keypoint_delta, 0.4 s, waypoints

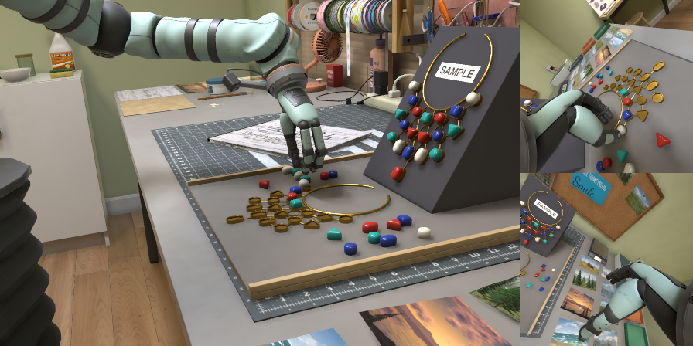R 23 -39 451, 0 100 0, 100 0 -10, 81, tips 13 -10 103, 18 89 104, 3 90 105. L 48 233 768, 0 100 0, -47 0 88, 20, tips 12 -23 105, 18 -55 105, 3 -55 106. Camera 286, -2 30 95, 100 7 0

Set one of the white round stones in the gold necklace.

R500500500 L500527500502500496498500504t500500500i500500500m500500500
